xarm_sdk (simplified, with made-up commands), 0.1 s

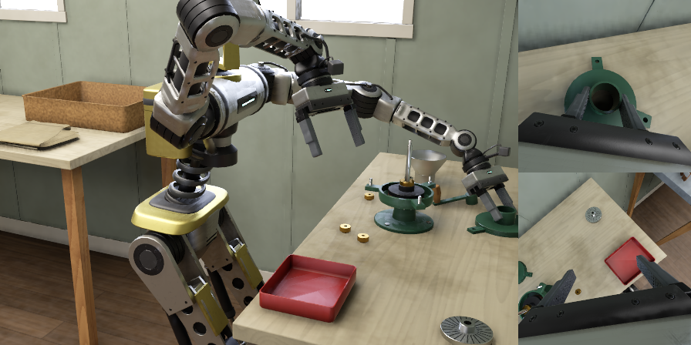R 366 -152 1092, 44 -25 -86, -50 -87 0, 110. L 703 264 836, 58 -40 -71, -57 -82 0, 51. Base. Camera 638 -1287 1425, -34 88 -32, 93 36 0
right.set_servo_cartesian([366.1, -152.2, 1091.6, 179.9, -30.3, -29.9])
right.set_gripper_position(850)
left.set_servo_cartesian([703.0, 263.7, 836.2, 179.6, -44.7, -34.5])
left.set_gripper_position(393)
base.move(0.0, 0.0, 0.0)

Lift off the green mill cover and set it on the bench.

right.set_servo_cartesian([366.0, -152.2, 1091.8, 179.9, -30.3, -29.9])
left.set_servo_cartesian([703.0, 263.6, 835.2, 179.6, -44.7, -34.5])
left.set_gripper_position(540)
base.move(-0.1, 0.0, 0.0)
